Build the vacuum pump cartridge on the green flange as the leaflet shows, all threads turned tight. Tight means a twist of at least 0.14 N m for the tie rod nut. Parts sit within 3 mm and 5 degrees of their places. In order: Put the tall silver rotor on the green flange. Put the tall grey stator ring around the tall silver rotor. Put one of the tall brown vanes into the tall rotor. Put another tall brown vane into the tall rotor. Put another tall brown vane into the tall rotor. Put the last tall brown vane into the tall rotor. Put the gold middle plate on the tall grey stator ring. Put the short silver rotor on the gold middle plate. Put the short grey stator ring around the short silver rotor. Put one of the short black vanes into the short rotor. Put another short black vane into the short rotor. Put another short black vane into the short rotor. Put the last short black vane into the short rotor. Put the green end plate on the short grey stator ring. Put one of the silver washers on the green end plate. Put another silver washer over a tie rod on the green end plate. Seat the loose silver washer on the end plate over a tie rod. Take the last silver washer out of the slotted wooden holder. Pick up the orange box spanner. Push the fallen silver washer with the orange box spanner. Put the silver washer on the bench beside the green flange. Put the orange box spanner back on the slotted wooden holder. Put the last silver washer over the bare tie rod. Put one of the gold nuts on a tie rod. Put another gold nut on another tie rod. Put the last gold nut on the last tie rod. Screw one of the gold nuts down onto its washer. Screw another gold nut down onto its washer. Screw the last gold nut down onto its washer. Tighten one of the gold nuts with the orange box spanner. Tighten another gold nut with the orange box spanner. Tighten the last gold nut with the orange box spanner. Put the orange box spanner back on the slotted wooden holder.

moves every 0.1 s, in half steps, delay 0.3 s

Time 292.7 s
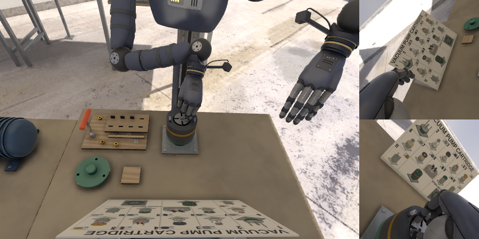C549 R519627368483598492496491400004t514533623i515561626m506543572r490542563l479539558e454607419 L583586346500600500562500578096t515526614i521379615m504379616r488378612l472383593e650534426

R462452511500498500500t499504500
R433476519r500499501e440498507
R412504523502498499500e414502527
R401526526503498501500
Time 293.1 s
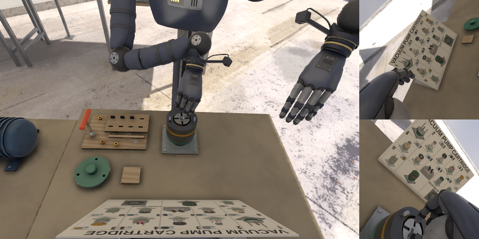C549 R516619369483598492497491400010t516528625i515561626m506544574r490541565l479539559e452606418 L583586346500600500562500578096t515526614i521379615m504379616r488378612l472383593e650534426

R401536529t500501500
R404540529500498500500
R405538528500498500500e396482571
R403538527
